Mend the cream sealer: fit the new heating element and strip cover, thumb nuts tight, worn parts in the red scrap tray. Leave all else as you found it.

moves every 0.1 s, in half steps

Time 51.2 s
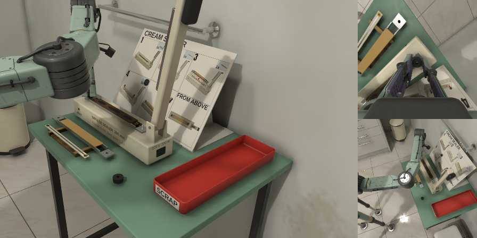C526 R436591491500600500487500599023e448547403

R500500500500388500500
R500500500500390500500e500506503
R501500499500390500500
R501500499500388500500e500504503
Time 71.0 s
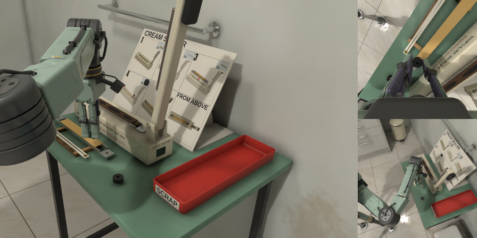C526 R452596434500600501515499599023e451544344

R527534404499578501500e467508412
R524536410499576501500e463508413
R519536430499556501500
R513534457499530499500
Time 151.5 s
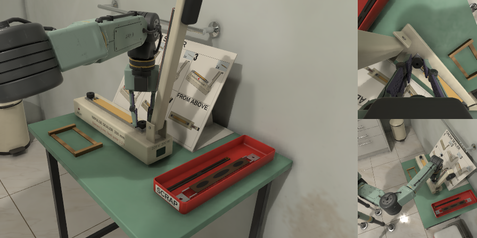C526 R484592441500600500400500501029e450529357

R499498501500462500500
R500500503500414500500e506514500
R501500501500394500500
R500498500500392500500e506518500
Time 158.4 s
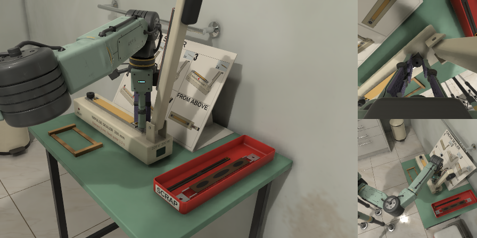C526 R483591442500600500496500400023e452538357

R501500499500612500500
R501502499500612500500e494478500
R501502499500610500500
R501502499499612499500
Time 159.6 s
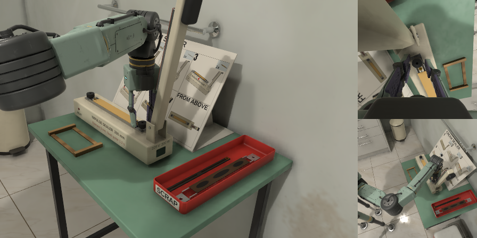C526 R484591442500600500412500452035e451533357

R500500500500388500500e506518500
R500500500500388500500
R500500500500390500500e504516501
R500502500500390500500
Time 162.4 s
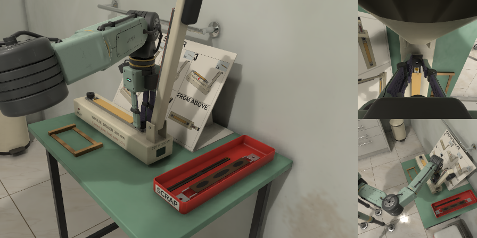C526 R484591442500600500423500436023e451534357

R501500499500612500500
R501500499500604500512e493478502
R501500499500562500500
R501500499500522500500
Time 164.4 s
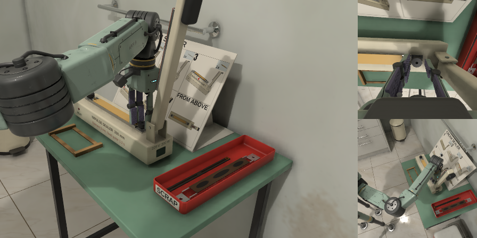C526 R484591441500600500579500439035e453541357

R501500501500388500500e503512503
R500500500500388500500
R500500500500396500478e501508501
R500502500500434500500
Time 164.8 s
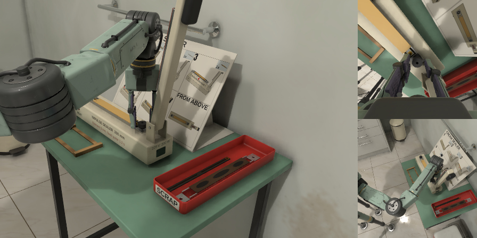C526 R484591442500600500599500512034e454544357

R500500500500478500500
R500498500500538500500
R500500500500586500500e497486497
R499500499500606500500
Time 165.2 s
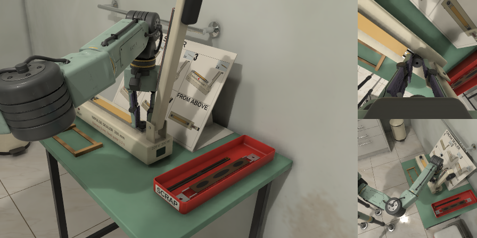C526 R484591442500600500597500475024e454543357

R499500499500610500500
R500500500500612500500e497484500
R500500500500610500500
R500500500500610500500
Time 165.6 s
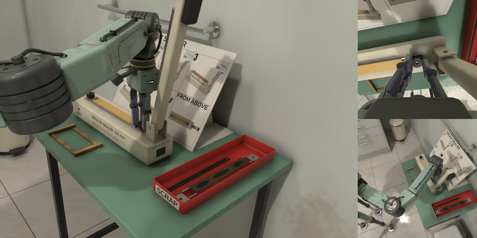C526 R484591442500600500546500411023e453541357

R500500500500610500500e496482499
R500500500500610500500
R501500499500610500500e496480502
R501500499500610500500
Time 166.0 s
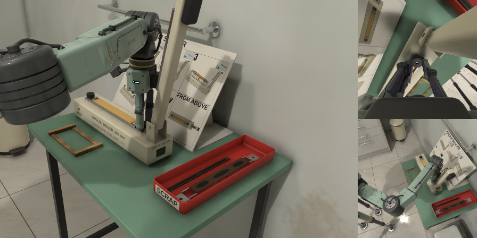C526 R484592442500600500465500406023e452537357

R501500499500610500500e496482502
R501500499500608500500
R501500499500610500500e494480500
R501500499500612500500
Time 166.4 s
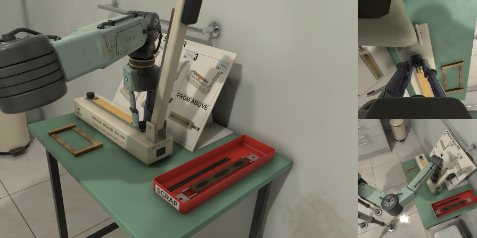C526 R483592442500600500412500453023e451533357

R501500499500604500512e493478502
R501500499500568500500
R500498500500524500500
R500500500500464500500
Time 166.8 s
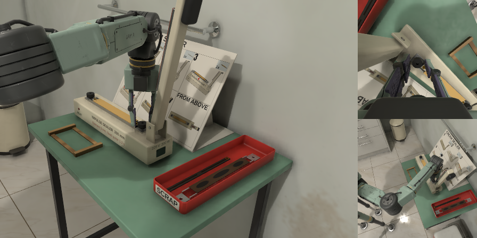C526 R484591441500600500400500498035e450530357

R500500500500414500500e506516500
R500500500500392500500
R500500500500390500500e506518500
R500502500500390500500
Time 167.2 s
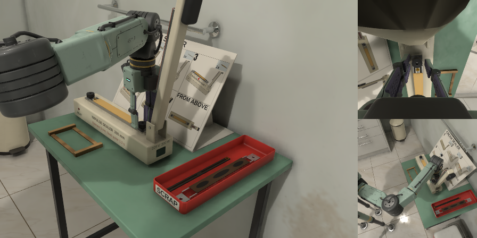C526 R484592441500600500431500428035e452534357

R500500500499390499500
R500500500499388499500e504516501
R500500500500390500500
R500500500500392500500e503514500
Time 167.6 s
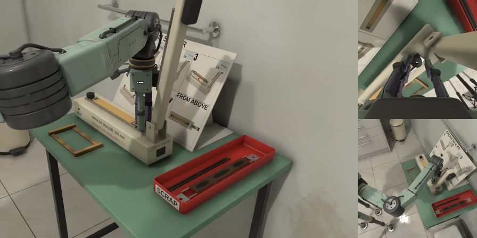C526 R484591441500600500508500400035e453539357

R500500500500392500500
R500500500500390500500e503512503
R500500500500390500500
R500500500500390500500e503510503
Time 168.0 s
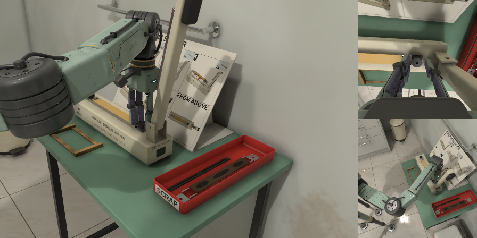C526 R484591442500600501580501440035e453542357

R500500500499392499500
R500500500499392499500e501508501
R501502501500398500478
R501500501500430500500
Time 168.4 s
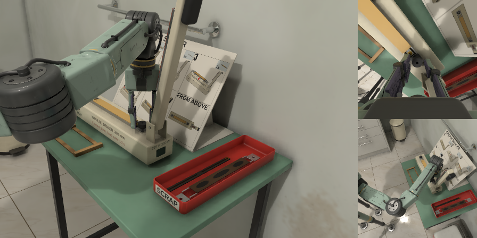C526 R484592442500600500599500512032e454544358

R500500500500480500500
R499500499500538500500e499492499
R499500499500586500500
R499500499500606500500e499486501
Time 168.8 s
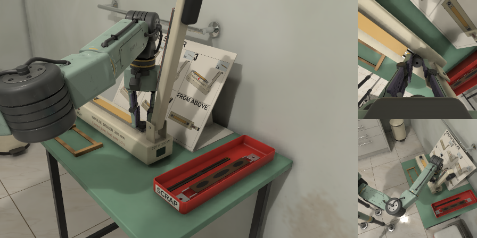C526 R484591442500600500597500475023e454544357

R499500499500612500500
R500500500500608500500e497484500
R500500500500610500500
R500500500500610500500e496486496
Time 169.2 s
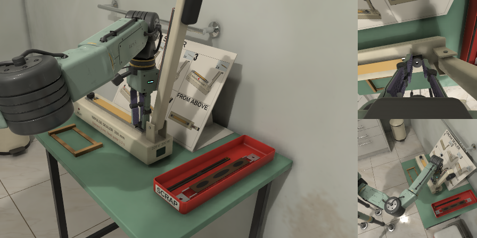C526 R484591442500600500546500411023e453541357

R500500500500612500500
R500500500500608500500e496484499
R500500500500608500500
R501500499500610500500e496482499
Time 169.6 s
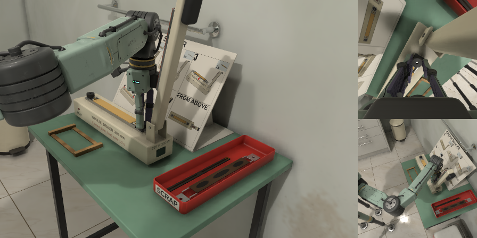C526 R484591442500600500465500406023e452538357

R501500499500612500500
R501500499500610500500e494482497
R501500499500610500500
R501500499500608500500e493478499
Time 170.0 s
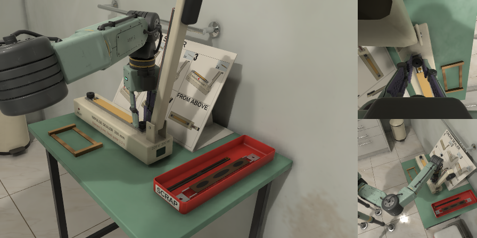C526 R484592442500600500412500453023e451534357

R501500499500604500512
R501500499500564500500
R500500500500522500500
hold
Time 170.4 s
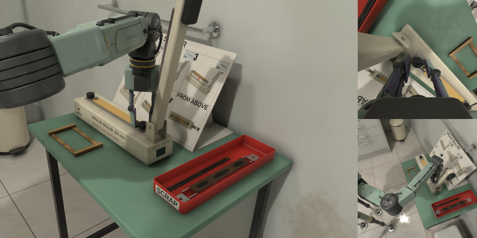C526 R484592442500600500400500501035e451531357

hold
R500500500
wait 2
R500500500500462500500e500502500
R500500500500422500500
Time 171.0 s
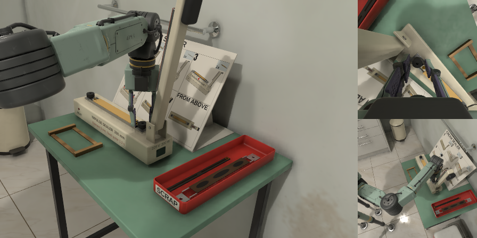C526 R484592442500600500400500497035e451531357

R500500500500406500500
R501500499499402499500e504514498
R500500500500400500500
R500500500500396500500e504516498
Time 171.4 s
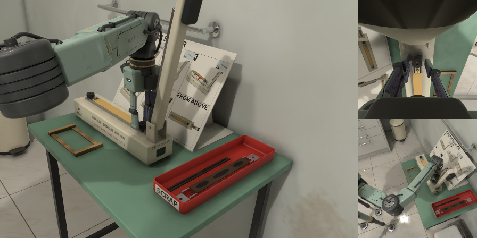C526 R484591442500600500433500425035e452536357

R500502500500398500500
R500500500500398500500e503514500
R500500500500398500500
R500500500500400500500e503512500
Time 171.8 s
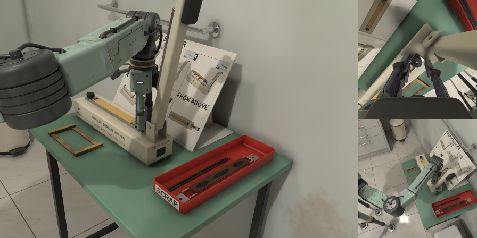C526 R484591441500600500505500400035e453539357

R500500500500400500500
R501500499499398499500e501510499
R500502500499398499500
R500500500500400500500e503512503
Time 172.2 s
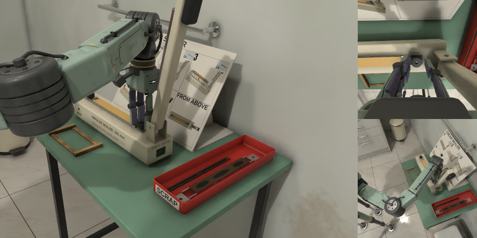C526 R484592441500600500573500432035e453542357

R501500501500398500500
R501500501500404500478e501508501
R499500501500438500500
R500500500500480500500
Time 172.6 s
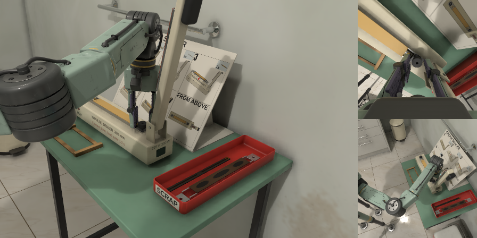C526 R484592442500600500599500488034e454544358

R500500500500536500500
R500500500500580500500e497490497
R500500500500598500500
R501500499500602500500e497488497
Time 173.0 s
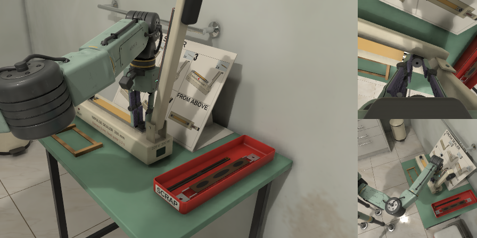C526 R484592442500600500589500454023e453543357

R500500500500602500500
R500500500500604500500e497486497
R500500500500600500500
R501500499500600500500e496484496
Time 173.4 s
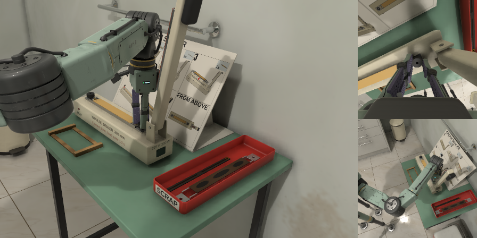C526 R484592442500600500523500403023e453540357

R501500499500604500500
R501500499500604500500e496484499
R501500499500602500500
R501500499500602500500e496484499
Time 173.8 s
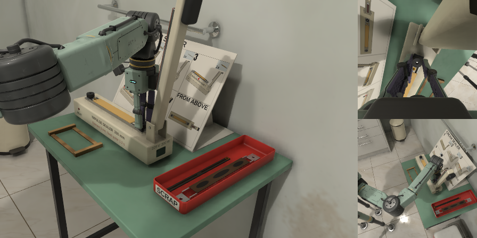C526 R484592442500600500448500415023e452537357

R501500499500600500500
R501500499500602500500e494478500
R501500499500602500500
R501500499499598499512
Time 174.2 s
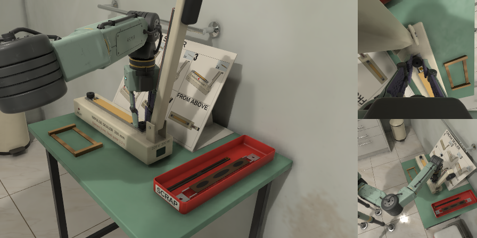C526 R484592442500600501406500465023e451533357

R501500499499564499500e496486502
R500500497500520500500
R499500499500462500500
R499502501500414500500e504516498
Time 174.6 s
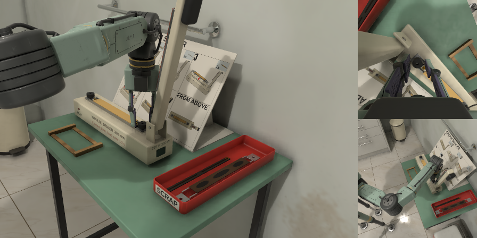C526 R484592441500600500400500491035e451532357

R500500500500392500500
R500500500500392500500e506520500
R500500500500388500500
R500500500499390499500e504514501
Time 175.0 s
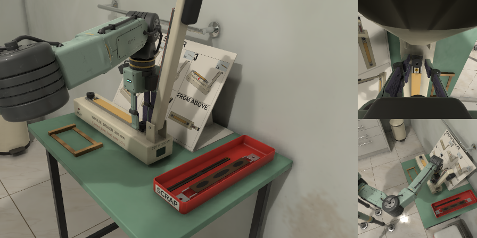C526 R484592441500600500439500421035e452537357

R500500500500390500500
R500500500500392500500e504514504
R500502500500390500500
R501500501499390499500e503514503
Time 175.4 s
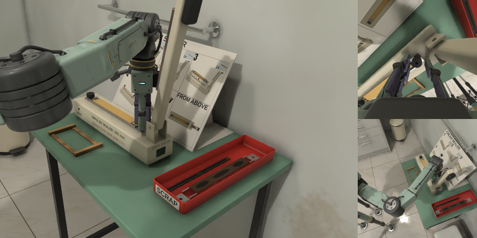C526 R484592441500600501517501402035e453540357

R500500500499388499500
R500500500500390500500e503510503
R500500500500392500500
R501500499500396500478e501506501
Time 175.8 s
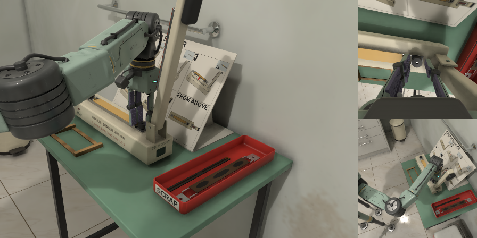C526 R484592441500600500585500447035e453543357

R500500500500432500500
R500500500500478500500
R500500500500538500500
R500500500500586500500
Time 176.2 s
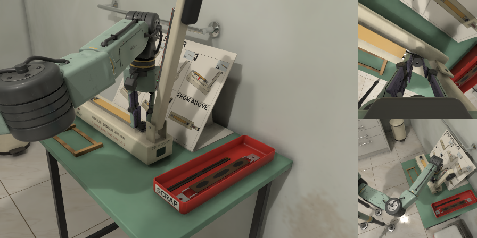C526 R484592442500600500593500464024e454543357

R500500500500606500500e499488501
R501500499500612500500
R501500499500612500500e497482500
R501500499500612500500
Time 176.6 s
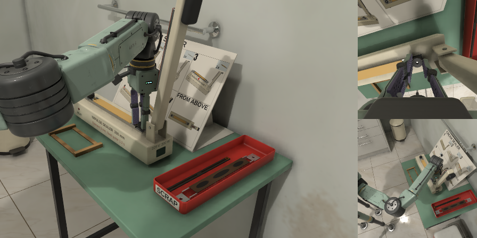C526 R484592442500600500537500407023e453541357

R501500499500612500500e496482499
R501500499500610500500
R501500499500610500500e496482502
R501500499500610500500
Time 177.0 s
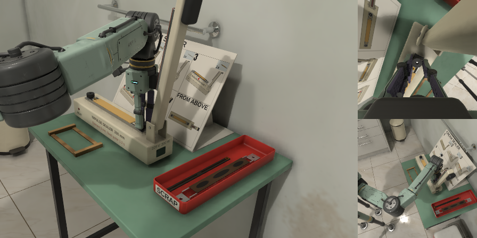C526 R484592442500600501456500410023e452537357

R501500499500610500500e496480502
R501500499499612501500
R501500499499610501500e494478503
R501500499500604500511
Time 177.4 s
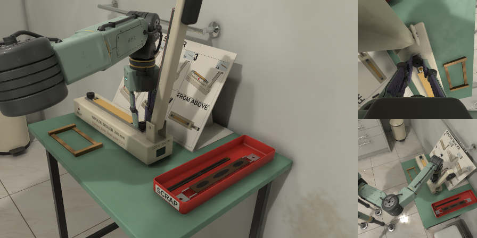C526 R484592442500600501407500462023e451533357

R501500499499566499500
hold
R499500501500502500500
hold
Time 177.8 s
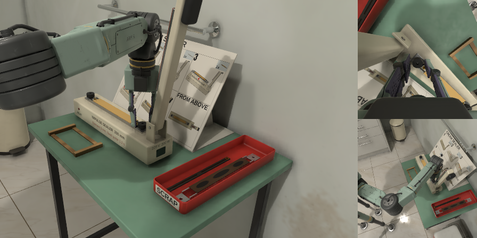C526 R484592442500600500400500501034e451532357

hold
R500500500
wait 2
R500500500500458500500e501504501
R500500500500416500500
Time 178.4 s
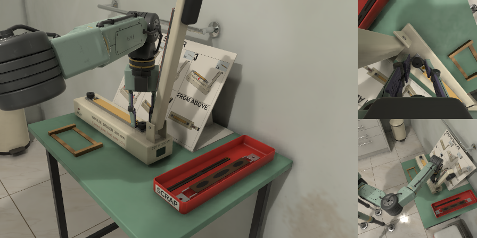C526 R484592442500600500400500496034e451532357

R500500500500400500500e506518500
R501500499500392500500
R501500499500388500500e504516501
R500502500499390499500
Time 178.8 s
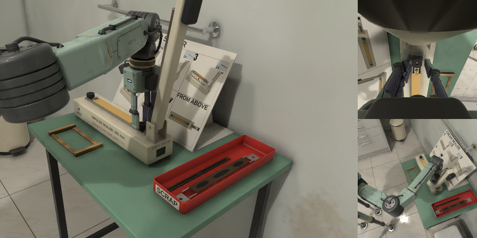C526 R484592441500600500439500421034e452536357

R499500501499390499500e504516501
R500500500500392500500
R500500500500388500500e503514500
R501502499500392500500
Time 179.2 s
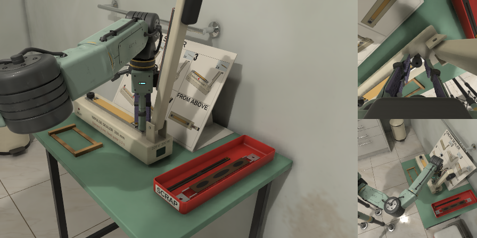C526 R484592441500600501519501402034e453540357

R500500500500390500500e503512503
R500500500500392500500
R500500500499392499500e503512503
R500500500499396499478
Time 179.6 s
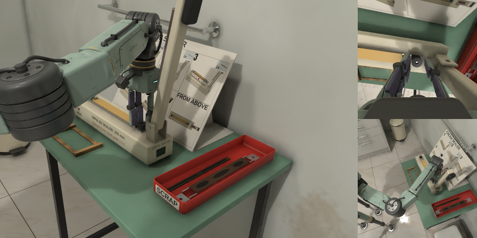C526 R484592441500600500585500447034e454543357

R499500501500432500500e502502504
R500500500500476500500
R501500499500534500500
R500500500500578500500
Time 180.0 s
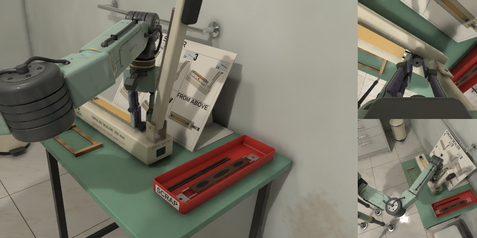C526 R484592441500600500593500465024e454544357

R500500500500596500500e497488497
R500500500500600500500
R500500500500602500500e497486500
R501500499500602500500
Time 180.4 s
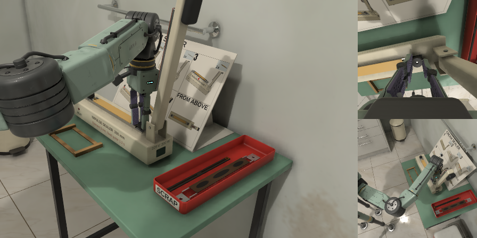C526 R483592442500600500545500411023e453541357

R501500499500600500500e496484496
R501500499500604500500
R501500499500604500500e496482499
R503500497500604500500
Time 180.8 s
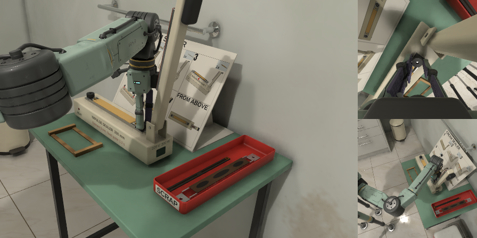C526 R484592442500600500472500404024e452538357

R500500500500602500500
R501500499499604499500e496482502
R501500499500602500500
R500500497500596500500e494480500
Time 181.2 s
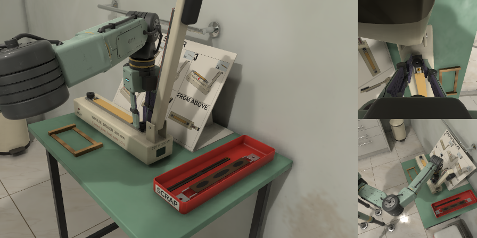C526 R484592442500600500413500451024e452535357

R500500500500560500500
R501500499500524500500
hold
hold
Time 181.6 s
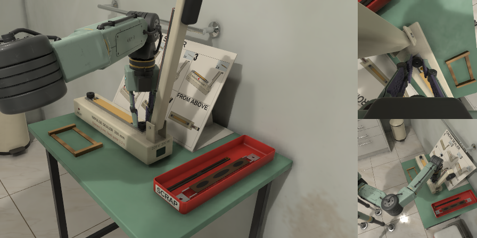C526 R484592442500600501403500475023e451533357

R501500499499530499500
R501500499499554499500
R501500499500540500500
hold
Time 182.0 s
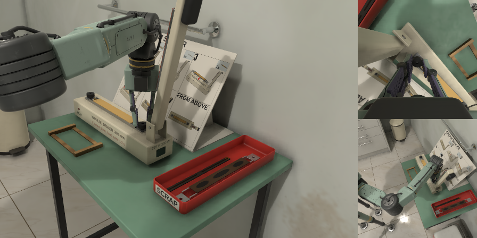C526 R484592442500600501400500499023e451533357

hold
R500500497497502500512
hold
hold
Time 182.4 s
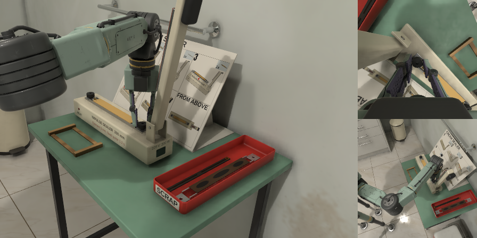C526 R484592442500600500400500501026e451532358

hold
R500496500
R499484499500498500500e496486499
R496468499500492500540
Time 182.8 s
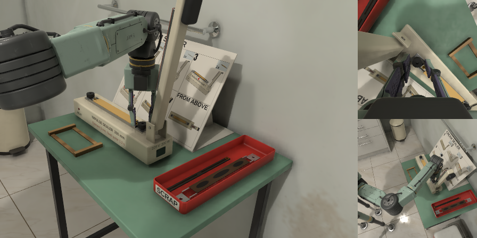C526 R484591441500600500400500501035e451531357

R477454495500474500540
R456446491501456501540
R436440486500442500537
R426442483500438500500e484474471
